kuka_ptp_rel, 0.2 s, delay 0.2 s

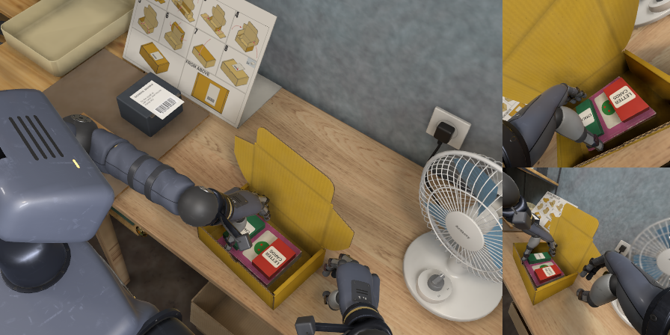R joints 27 89 -56 133 47 -11 43, 411 -217 161, 17 42 -89, 83 43 36, 24, tips 15 27 125, 23 65 125, 6 66 125, -10 40 66, -21 39 59. L joints 51 25 -83 117 16 -90 79, 446 9 58, 2 0 -100, -99 11 -2, 95, tips 15 8 124, 21 -101 125, 3 -102 125, -13 -103 122, -28 -102 103. Torso joints 680. Base. Camera -30 -393 1116, 46 38 -80, 64 -77 1

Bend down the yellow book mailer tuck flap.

R: PTP_REL {A1 -7.20, A2 -0.53, A3 5.40, A4 0.25, A5 -28.47, A6 -0.28, A7 29.21}
R: GRIP(9.6)
R: SET_thumb({thumb_x 0.3, thumb_y 3.0, thumb_z 0.0})
R: SET_index({index_x 0.0, index_y -3.2, index_z 0.1})
R: SET_middle({middle_x 0.0, middle_y -2.6, middle_z 0.0})
L: PTP_REL {A1 0.60, A2 -0.15, A3 0.87, A4 1.12, A5 0.98, A6 -1.52, A7 -0.29}
L: GRIP(95.0)
